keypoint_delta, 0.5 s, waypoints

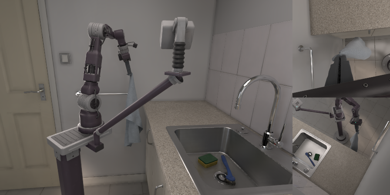R -115 139 1152, 19 93 30, 28 24 -93, 2. Camera 1359, 0 27 96, 100 -2 0

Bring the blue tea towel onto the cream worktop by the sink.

R496585595490502500466508492
